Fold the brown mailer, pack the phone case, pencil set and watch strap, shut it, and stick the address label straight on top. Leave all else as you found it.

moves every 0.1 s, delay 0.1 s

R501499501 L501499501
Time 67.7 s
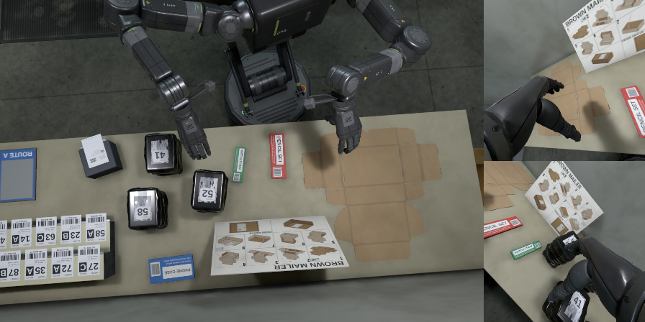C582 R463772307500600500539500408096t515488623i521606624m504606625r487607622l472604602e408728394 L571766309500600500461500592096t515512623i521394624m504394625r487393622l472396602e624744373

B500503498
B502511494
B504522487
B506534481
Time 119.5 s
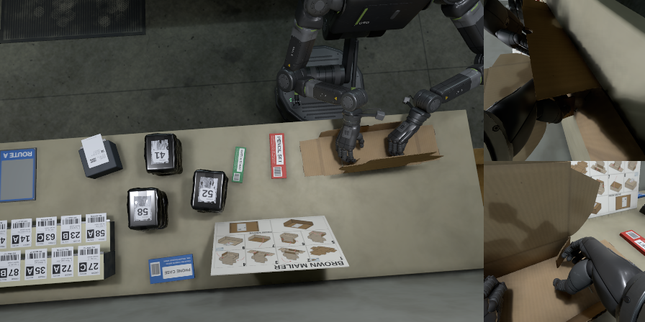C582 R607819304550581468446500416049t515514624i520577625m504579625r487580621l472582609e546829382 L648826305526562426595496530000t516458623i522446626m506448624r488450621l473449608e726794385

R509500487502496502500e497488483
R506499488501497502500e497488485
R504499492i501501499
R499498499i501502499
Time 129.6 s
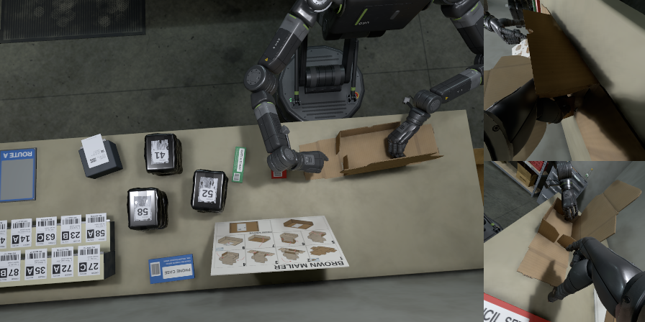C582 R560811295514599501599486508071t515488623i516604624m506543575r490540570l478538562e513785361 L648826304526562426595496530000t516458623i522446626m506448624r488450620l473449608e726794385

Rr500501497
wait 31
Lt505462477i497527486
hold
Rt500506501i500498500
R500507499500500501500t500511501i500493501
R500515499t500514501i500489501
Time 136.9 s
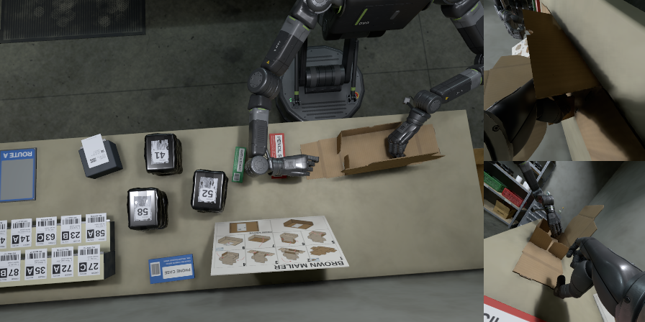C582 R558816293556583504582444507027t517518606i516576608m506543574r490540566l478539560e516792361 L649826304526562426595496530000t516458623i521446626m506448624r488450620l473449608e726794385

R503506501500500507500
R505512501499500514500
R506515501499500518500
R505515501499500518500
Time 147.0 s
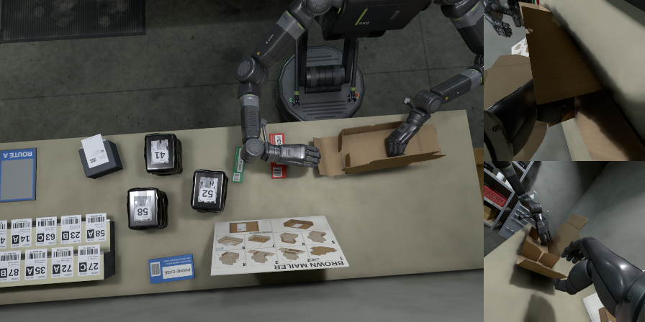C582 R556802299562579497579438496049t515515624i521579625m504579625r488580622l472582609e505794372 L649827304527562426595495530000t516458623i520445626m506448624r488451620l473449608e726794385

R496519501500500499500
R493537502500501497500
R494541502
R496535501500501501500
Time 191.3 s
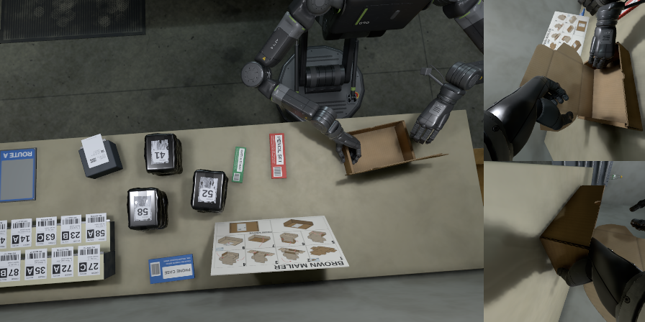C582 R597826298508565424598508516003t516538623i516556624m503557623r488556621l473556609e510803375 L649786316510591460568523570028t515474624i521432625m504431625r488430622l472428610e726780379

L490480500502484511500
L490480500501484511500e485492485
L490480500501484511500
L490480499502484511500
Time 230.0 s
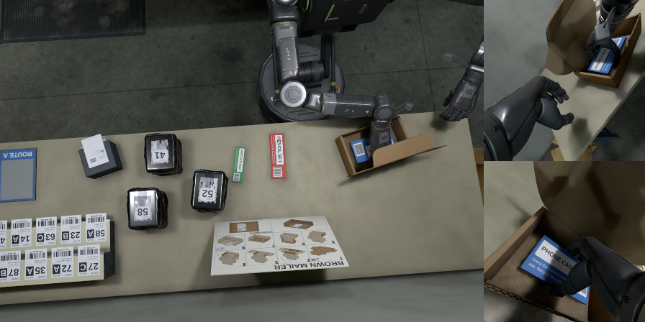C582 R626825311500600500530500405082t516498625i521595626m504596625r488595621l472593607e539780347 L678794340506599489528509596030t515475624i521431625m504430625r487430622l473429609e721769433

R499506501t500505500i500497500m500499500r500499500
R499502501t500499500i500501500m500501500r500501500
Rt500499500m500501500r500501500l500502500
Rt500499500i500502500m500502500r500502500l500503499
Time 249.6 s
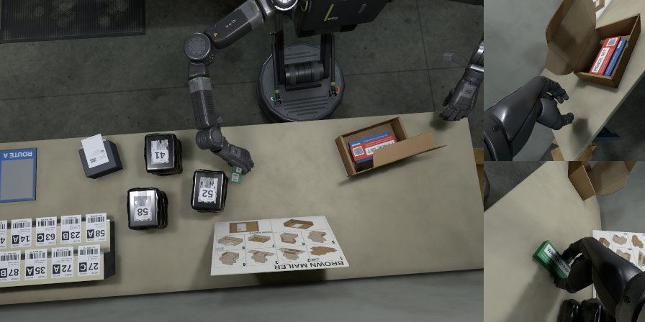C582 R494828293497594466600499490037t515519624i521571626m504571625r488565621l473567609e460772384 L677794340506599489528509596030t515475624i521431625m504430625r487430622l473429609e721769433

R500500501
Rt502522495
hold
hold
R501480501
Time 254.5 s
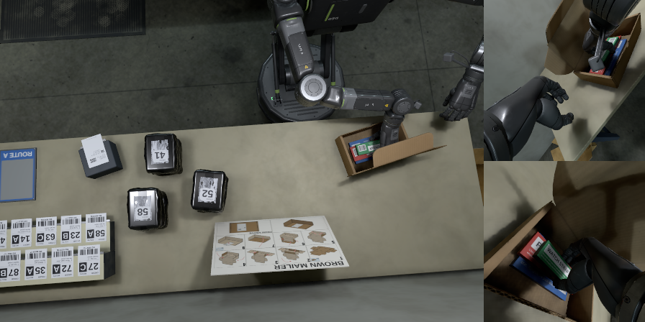C582 R624821310468594489532500405044t516514625i520573626m504574625r488567621l473571609e553771348 L678795340506599489528509596030t515475624i521431625m504430625r487430622l473429609e721769433

Rt499500500i501507499l500508500
Rt500502500i500499500r500505500l499504500
Ri500496501
hold
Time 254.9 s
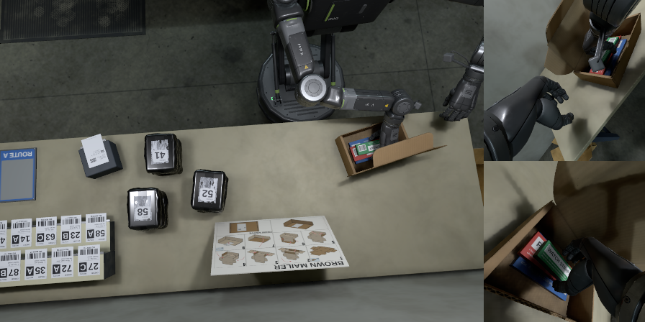C582 R624821310468594489532500405057t515511624i521585625m504581625r488581622l473583610e553771348 L678795340506599489528509596030t515475624i521431625m504430625r487430622l473429609e721769433

hold
Ri500499500
hold
R498498501
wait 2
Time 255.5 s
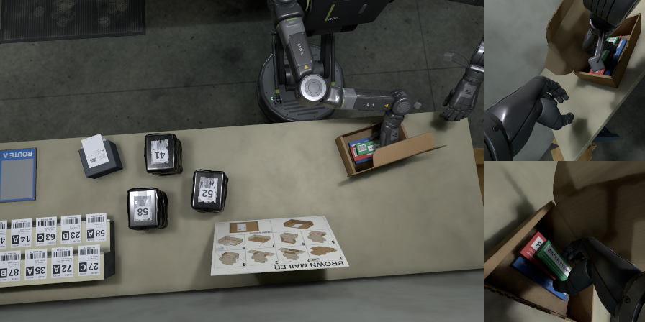C582 R624821310468594489532500405055t515512624i521581626m504581625r487582621l472583610e552771348 L678795340506599489528509596030t515475624i521431625m504430625r487430622l473429609e721769433

hold
R498478501
R495459502
R485456505500500498500
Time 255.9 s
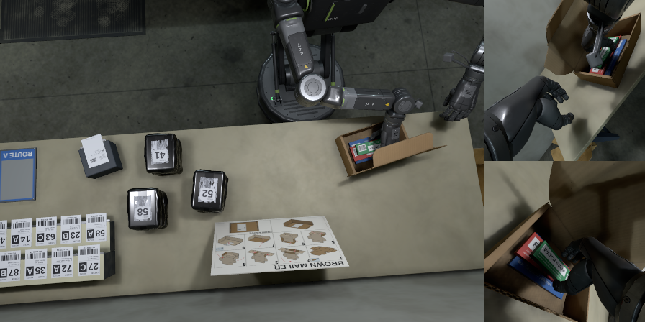C582 R624815310468594489531500405055t515512624i521581626m504581625r487582621l472583610e552770347 L678795340506599489528509596030t515475624i521431625m504430625r487430622l473429609e721769433

R472467509501499497500e469484492
R457477512502499495500e452491492
R447484514503499494500e442498495
R444488515503498494500e438502500
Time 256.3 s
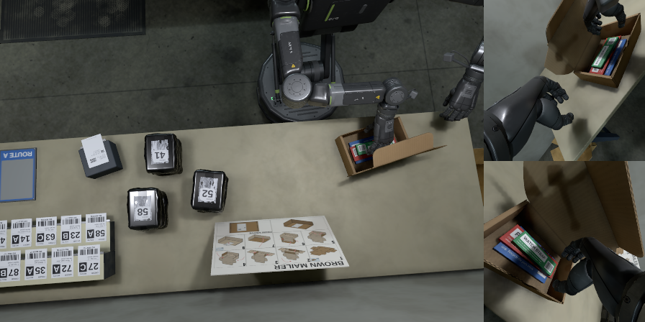C582 R611803314473596490533499405055t515512624i521581626m504581625r487582621l472583610e539763344 L678794340505599489528509596030t515475624i521431625m504430625r487430622l473429609e721769433

R443489517503498494500e437502505
R443488517503498494500
R444489517503498494500
R445489516503498494500
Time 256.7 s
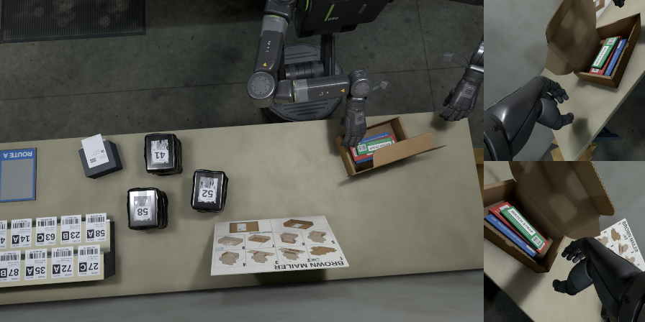C582 R588798320482598493535499407055t515512624i521581626m504581625r487582621l472583610e512764345 L677795340506599489528509595030t515475624i521431625m504430625r487430622l473429609e721769433

R447489515504498494500
R449490514503499494500
R452490514503499495500e448497533
R454490514503499495500e450494537
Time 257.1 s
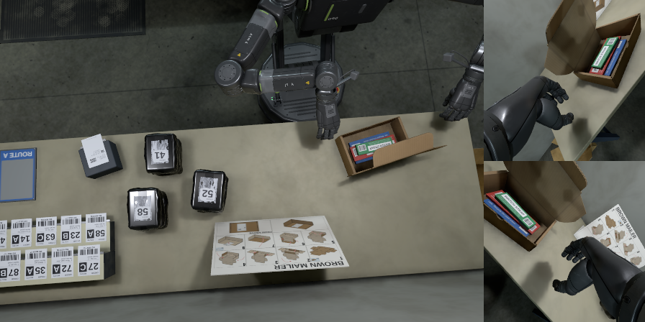C582 R566794326491600496538499407055t515512624i521581626m504581625r487582621l472583610e487765355 L677795340506599489528509595030t515475624i521431625m504430625r487430622l473429609e721769433

R456490513502499495500
R456491512502499495500
R460492511502498495500
R475494507
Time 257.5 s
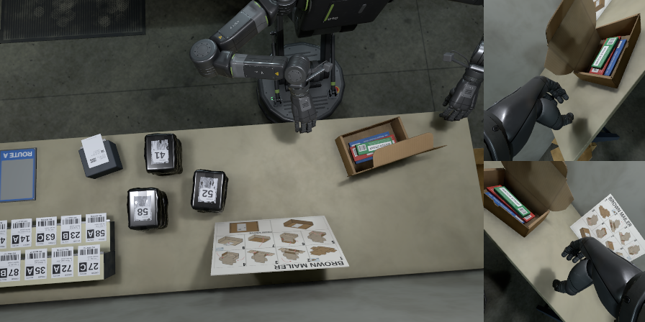C582 R548790331498600499539499408055t515512624i521581626m504581625r487582621l472583610e467763372 L677794340506599489528509595030t515475624i521431625m504430625r487430622l473429609e721769433

R491497503
hold
hold
R500500500
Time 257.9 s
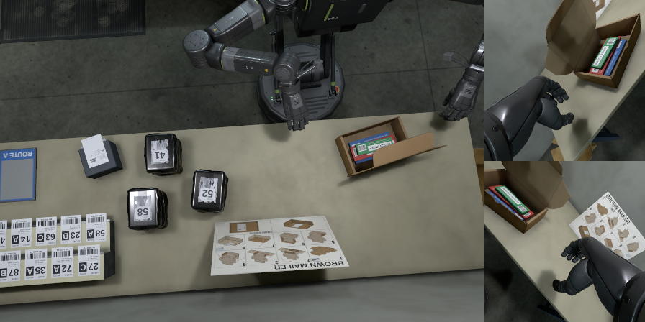C582 R544789332500600499540499409055t515512624i521581626m504581625r487582621l472583610e462763379 L677794340506599489528509596030t515475624i521431625m504430625r487430622l473429609e721769433

hold
hold
R499501500
hold
R500500500
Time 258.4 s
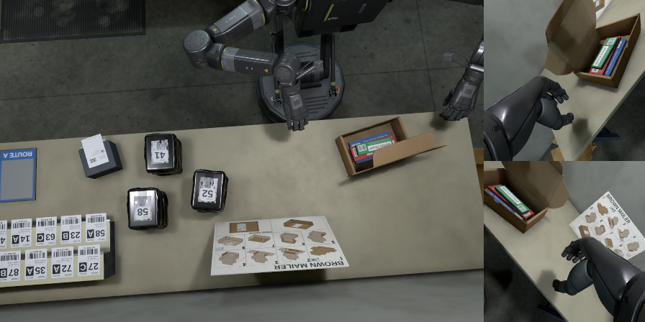C582 R544790332500600499540500408055t515512624i521581626m504581625r487582621l472583610e462763379 L677794340506599489528509596030t515475624i521431625m504430625r487430622l473429609e721769433

hold
hold
B500500505
B499499519
B499498537
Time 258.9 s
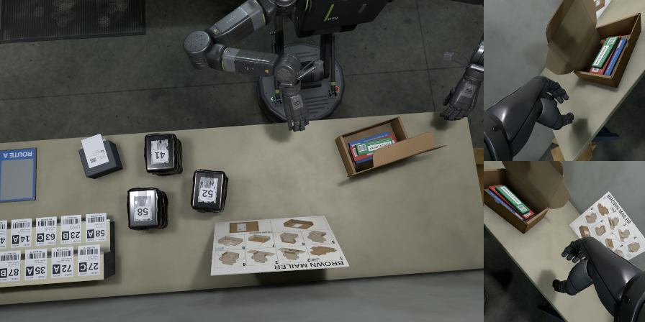C582 R545790331500600499541500409055t515512624i521581626m504581625r487582621l472583610e462763379 L678794341506599489527509596030t515475624i521431625m504430625r487430622l473429609e721769434

B499497549
B499497550
B499497540
B499499522
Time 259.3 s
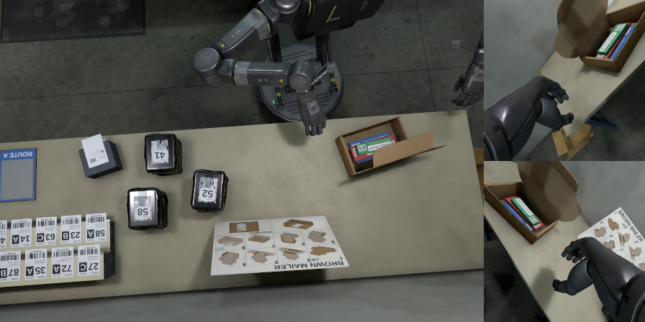C582 R559790328500600499553500415055t515512624i521581626m504581625r487582621l472583610e470763364 L690794355507599490514509599030t515475624i521431625m504430625r487430622l473429609e719769451

hold
hold
hold
hold
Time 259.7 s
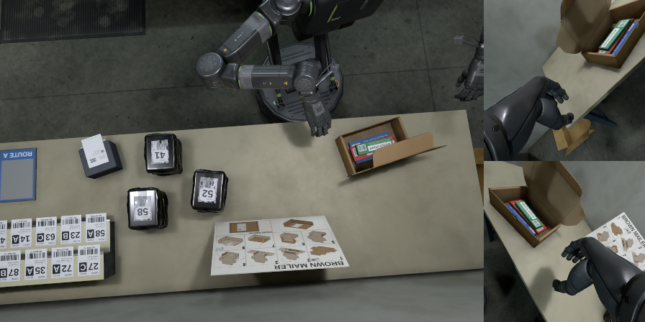C582 R561790327500600499555500417055t515512624i521581626m504581625r487582621l472583610e472763360 L692794358507599490512509599030t515475624i521431625m504430625r487430622l473429609e718769457

R505498480503501492500t500502500i500499500m500499500r500499500 L496496484500498508500
R511497460505501485500t500507500i500493500m500493500r500493500l500494500 L493494467499497516500
R514498450506501481500t500512500i500488500m500488500r500488500l500489500 L492493458499496519500
R514498450506501481500t500505500i500498500m500499500r500494500l500494500 L493494459499496519500
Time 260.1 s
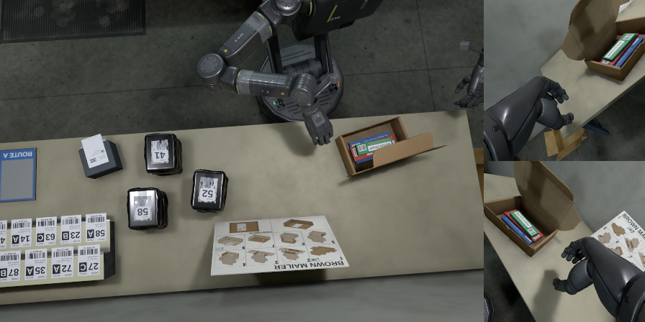C582 R566789314517598506554496416041t515518624i521574626m504574625r487575622l472577610e474766359 L689793346490599489506512599030t515475624i521431625m504430625r487430622l473429609e718774446

R513497451506502481500t500499500i500498500m500499500r500499500l500501500 L493493460498496519500
R513497453506502481500t499502500i500497500m500497500r500497500l500498500 L492493462498496519500
R513497457505502482500 L492493463498495519500
R512498461505502484500t500504500m500496500r500497500e516508488 L493493464499495518500
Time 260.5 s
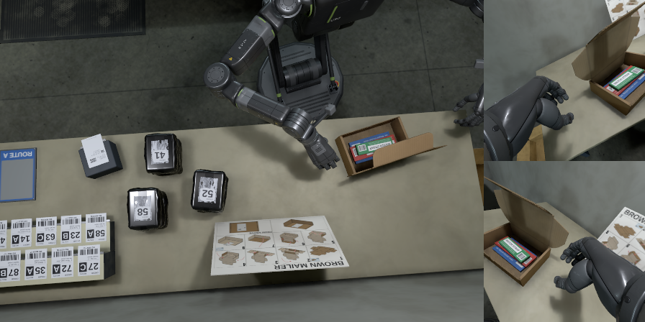C582 R572788297539591514551492414036t515520624i521571626m504572625r487571622l472575610e478769355 L686790331466593486498514599030t515475624i521431625m504430625r487430622l473429609e715778435

R510498465504502486500t500503500i500497500l500498500e517508488 L493493465499496518500
R509498469503502487500t501511498i500493498m500497499e518508488 L493494467498497517500
R509498470504501487500t500501500i500499500m500499500e520511489 L493495468498496516500
R508498473503501489500i500502500m500501500 L493495471498496514500
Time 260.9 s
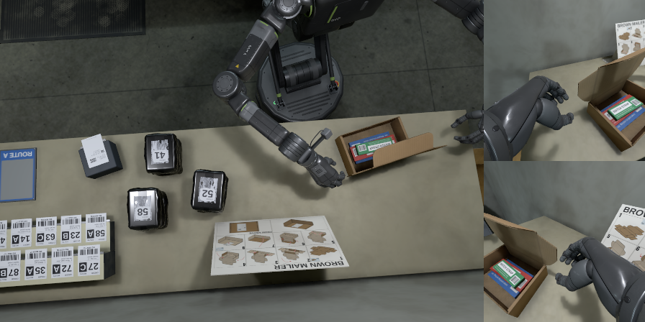C582 R578787283557580519547488413023t515528623i521565625m504568625r488570622l472572610e486773350 L682788316444581482489514598030t515475624i521431625m504430625r487430622l473429609e710782422

R505499483502501493500 L495497482499497509500
Ri500502500m500501500 L498498494
hold
hold
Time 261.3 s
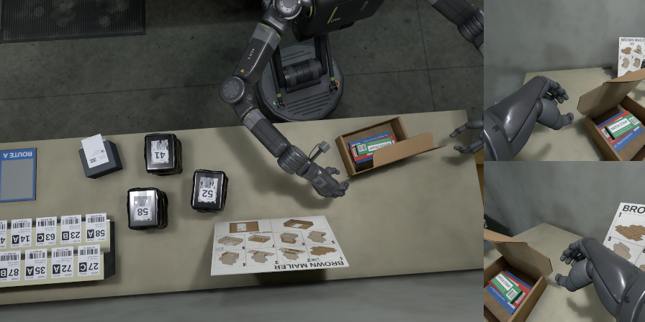C582 R580787276564574521545487412030t515524624i521569625m504570625r488570622l472572610e492776347 L680787309436574479484514598030t515475624i521431625m504430625r487430622l473429609e707784416

hold
hold
R501499500
R502498501 L499498502
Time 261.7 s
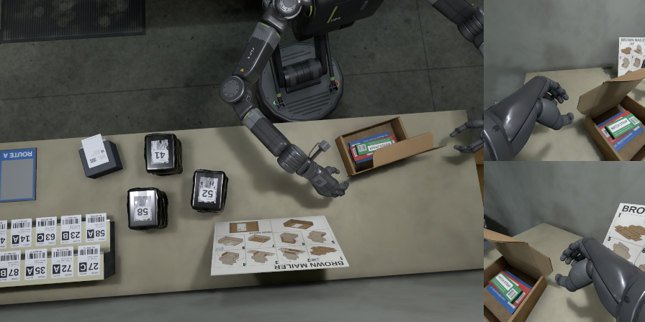C582 R580787276564574521545486412030t515524624i521569625m504570625r488570622l472572610e491776347 L681787309437574479484514598030t515475624i521431625m504430625r487430622l473429609e707784416

R501497501
hold
hold
R500499501
R505500503t500504500i500496500m500496500r500496500l500496500 L494500499t500499500i500501500m500501500r501504500l500504500
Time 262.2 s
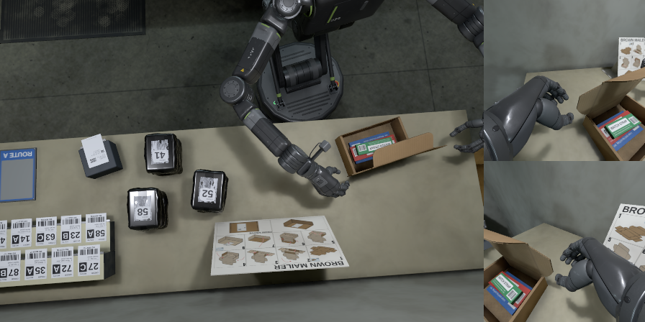C582 R580787276564574521545486412030t515524624i521569625m504570625r488570622l472572610e492776347 L680786310437575479484514598030t515475624i521431625m504430625r487430622l473429609e707784416

R514503505i500498500m500499500 L485502496t500495499i500502500
R522505507t500501500m500499500r500498500l500498500 L477505494t500498500m500502500l500501500
R524505507t500502500i500499500m500499500r500499500l500499500 L474505493t500497500m500501500l500501500
R524505507t501508498i500495499m500497499 L474505494t501492498i500504499m500502499
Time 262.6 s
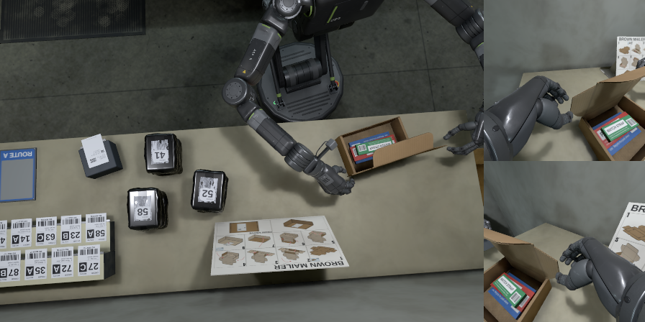C582 R588789278564574521545486412025t515527624i521567625m504567625r488566622l472568610e495777346 L672788307437575479484514598025t515473624i521433625m504432625r488434622l473431609e705786413

R524505508500499500500t500501500i500499500m500499500 L475505494t500499500i500501500m499500500e495502493
R518503507t500505499i500497500m500498500 L480503496t500495499i500503500m500502500
R509500503t499496501i500501500m500500501 L491500498t499504501i500500501m500501501
Rt500497501i500501500 Lt500499500i500501500m500501500
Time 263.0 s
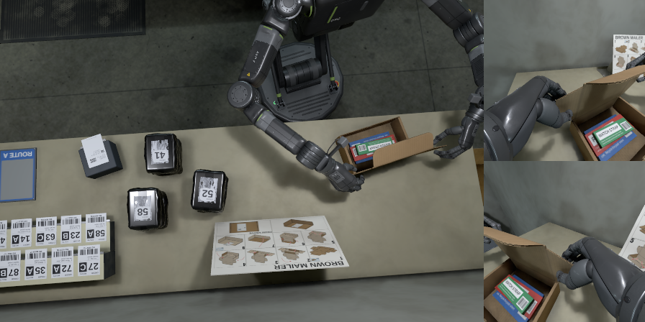C582 R595790281563574522546487412017t515532623i521564625m504565625r488566622l472568610e498778344 L665790304437575479484514598019t515468623i521435625m504433625r488434622l473432609e703786411

R499499501 Lt500504501i500499500m500501500
Rt500504501i500497501m500494500r500495500l500494500 Lt500497501i500505500m500505500r500506500l500505500
Rt500505500i500496500
Rt500506500i500495500m500494500r500495500l500494500 Lt500495500i500505500m500505500r500506500l500505500
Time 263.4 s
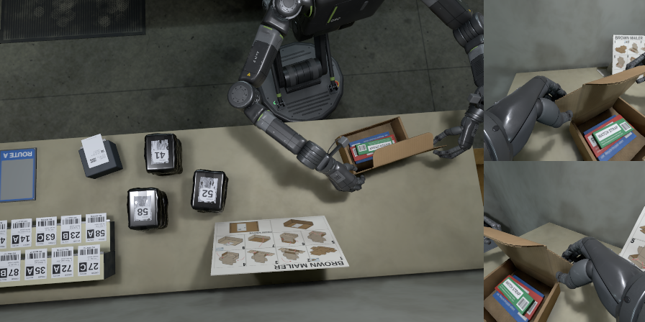C582 R595790281563574522546487412015t515532625i521562626m504561626r488562622l472563610e498778344 L665790304437575479484514598015t515468625i521439626m504438625r488439622l473436609e703786411

Rt500506500i500494500m500494500r500495500l500494500 Lt500494500i500506500m500505500r500506500l500505500
Rm500494500r500495500l500494500 L499499501t500495500i500505500m500505500r500506500l500505500
Rt500505500i500494500m500494500r500495500l500493499 Lt500495500i500501500m500505500r500506499l500505500
Rt500501500i500494500m500495500r500495500 Lt500494500m500505500r500505499l500505500
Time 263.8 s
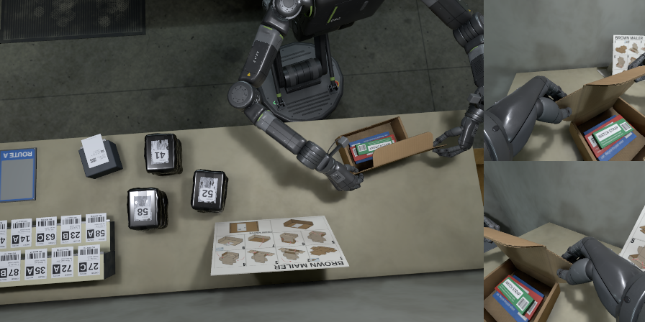C582 R595790281563574522546487412004t515537625i521557626m504555626r487557622l472557610e498778344 L665790304437575479484514598005t515462625i521443626m504443625r488445622l472442609e703786411

Rt500502499m500499499r500494500l500497500 Lm500505500l500505500
Rt500508497i500497498m500499498r500494500l500496500 Lt500496498i500504499m500501499r500503500l500504500
Rt501515495i499494497m500497498l500497500 Lt501490496i500508498m500502498
Rt502519493i499492496m500496498 Lt502484493i499510497m500503497r500502499
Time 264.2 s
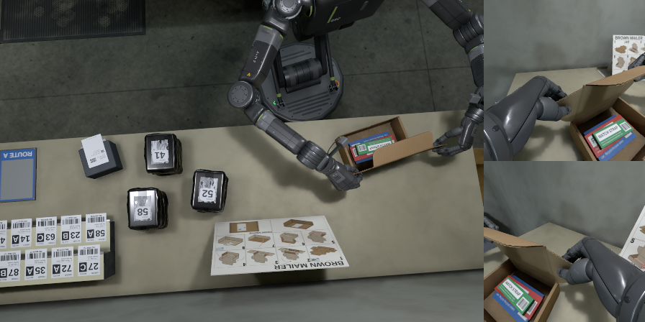C582 R595790281563574522546487412000t515539624i521554626m504552625r487550622l472551609e498778344 L665790304437575479484514598000t515460625i521444626m504446625r488449622l472447609e703786411

Rt501517494i499491496r501497499 Lt502483493m501504498r500502499
Ri499490496m501495498 Lt501483493i499509496l500501500
hold
Lt501484494
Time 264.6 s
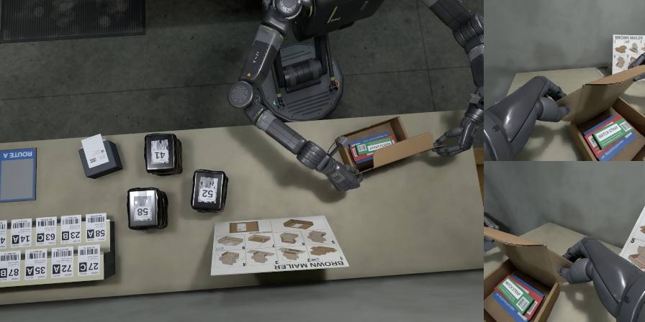C582 R595791281563574522546487412000t515540624i520555625m504552625r488549622l472550609e498778344 L665790304437575479484514598000t515458624i520444625m505446625r487449622l472448609e703786411

Lr501503499
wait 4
R499498502 L500498502
hold
hold
L500498501
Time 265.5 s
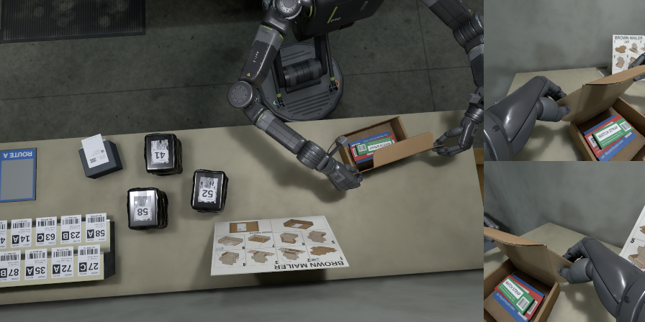C582 R595790281563574522546486412000t516540624i520555625m505552625r488549622l472550609e498778344 L665790304437575479484514598000t515458624i520444625m505446625r488449622l472449609e703786411

hold
R499498501500502500500 L500498502500498500500
R499499504500508499500 L499499504500491501500
R498499508500515499500 L497499507499484502500
R498499511500519498500 L496499510499481502500
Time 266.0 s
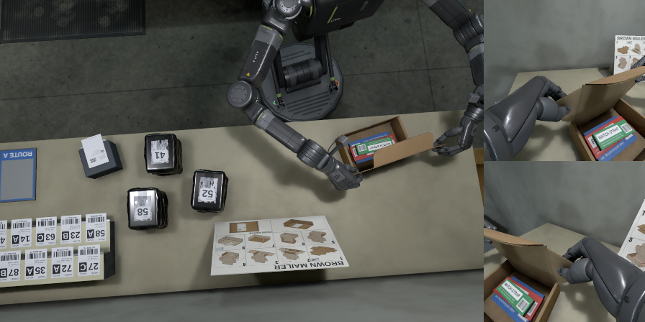C582 R595790281565574519542486410000t516540624i520555625m505552625r488549622l472550609e497778345 L665790305438574476479514597000t515458624i521444625m505446625r488449622l472449609e704786412

R499499511500520498500 L495499510499480502500
R500499510500520498500 L495499508499480502500
R501499509500520498500 L494499507499480502500i500509497r500504498
R503499509500520497500t501515494i500492497r500496498 L493499506499480502500
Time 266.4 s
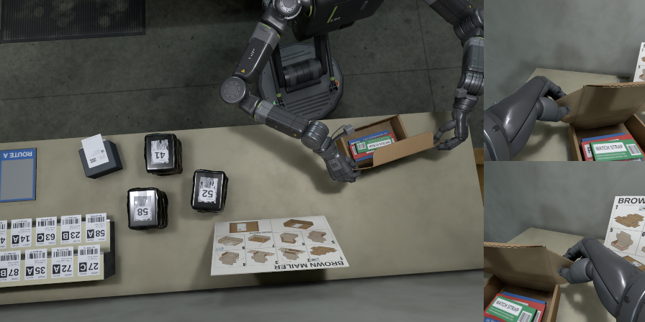C582 R595790284569573500515485402000t515540624i520554625m505552625r488550622l472550609e491778348 L663790308445572458452515587000t515458624i520444625m505446625r488448622l472449609e706789418

R504499510500520497500e509508497 L492499506499480502500
R504499511500520498500 L490499507498480502500
R505500511500520498500 L489500506498480502500
R508500511500520498500 L488500505499480502500
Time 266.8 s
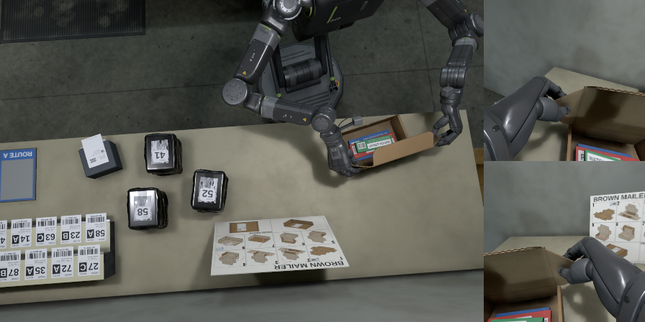C582 R595790287568571479485484402000t515540624i521554625m505552625r487550622l472550609e494781347 L662790309459570442429515569000t515458624i521445625m505446625r487448622l472449609e702794416

R510500511500520498500 L487500504499480501500
R511500511499520498500t502515495m500494497r501496498 L486500503498481501500
R511500511499519497500 L485500503498481501500e475506476
R512501511499517497500 L484501502498483501500e475504477
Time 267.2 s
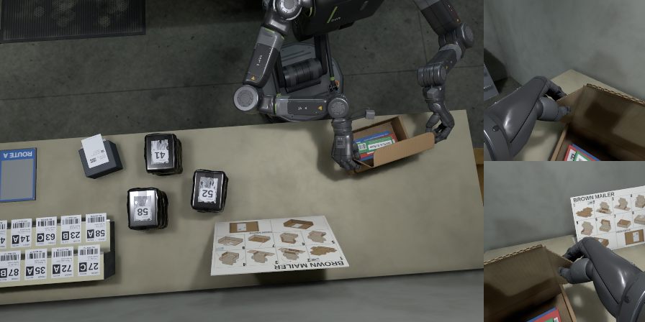C582 R597790289560568459457484411000t515541624i521555626m505552625r487548621l472550609e504786344 L658790311477568430412516545000t515458624i521443626m505446625r487450621l472449609e695798408

R513502510498514498500i500489495r500499500 L483502501497486501500t502485494i499512495e476504479
R515504510498512498500 L481503500497489501500
R516503510498509497500 L481503499497491501500t501486495i499513496m499502500r500499500
R513503507498505498500t499513495i499488496m500495498 L486503499498496500500
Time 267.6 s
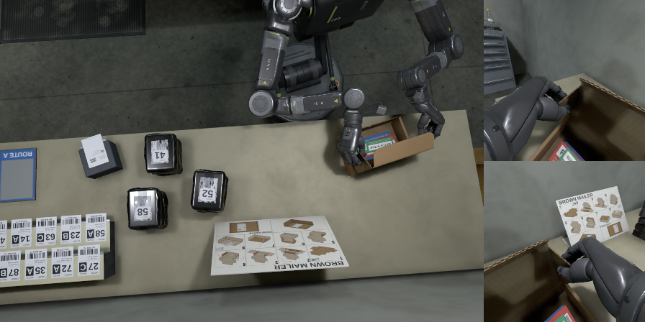C582 R600791292552564444437484424000t517541624i522558626m504551624r488546621l472550609e517789342 L654791311492564424404516523000t517457624i521441626m505447624r488452620l472449609e686800399

R509502505 Lt498487495i500515495r500499501
hold
Rt496511496
Lt497490495m501504498
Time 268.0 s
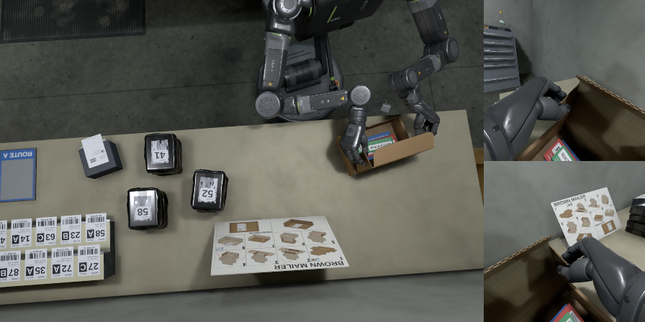C582 R601791293549562439432483428000t518542624i522560627m504553625r487546621l472550609e521791342 L652791311497562422403517517000t518455624i521438627m503445626r488451621l472449609e682801397

R506503505e500498500 L493503500
R504509514499497498500e497504503 L491510509497503501500
R502516523496498496500e493514507 L490517518493504501500
R501522527494498495500e491520510 L489523522492504501500t496489496r500501500
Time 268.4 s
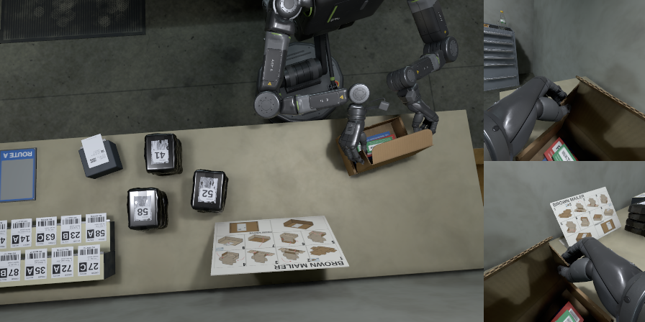C582 R601792296550559437432483429000t518542624i522560627m504553626r487546621l472550609e520790342 L651792313497559419403517516000t518456623i521439627m504445626r488451621l472449609e683802399

R501525524494497495500t496510495m501492495 L489526519493503501500
R502527520495497495500 L490527514494503501500
R503526515497497496500 L491526509495503501500
R505518508499497498500 L493518503
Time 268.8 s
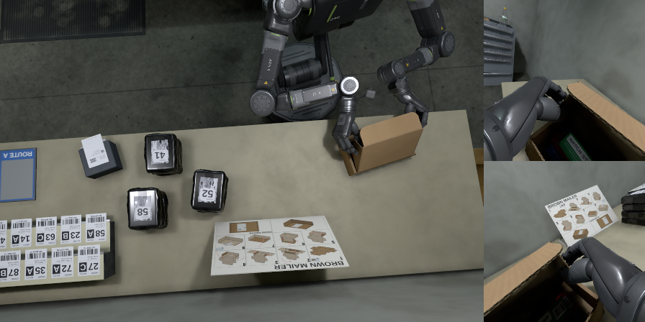C582 R598800305555547431430481432001t516542623i522561627m505555626r487546621l472550609e515798347 L649799322496547412403519514001t516457624i522438627m504445626r488452621l472449609e685810409

Rt497510497m500490495
R506506501
L495506497
hold
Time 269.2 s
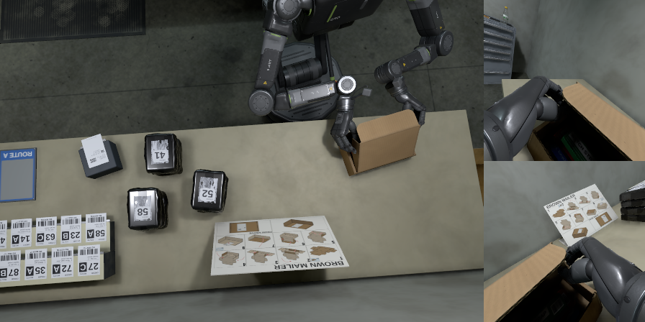C582 R598802306555544430429481432002t515541624i522561627m504554626r487546621l472550609e514801348 L648801323496545411403519514001t515457624i522438627m504445626r488452621l472449609e685812411

Lt498492497i499513496m500504498
R506505500 L496505497t499497499i500504499m500501499
R506504500503496501500 L497505497503504500500t500501500i500499500m500499500r500499500
R505504499 L499504496m500499500r500498500l500498500
R504503500t500510496i498483494 L500502497502504500500t500502500i500501499m500499500r500497500l500497500
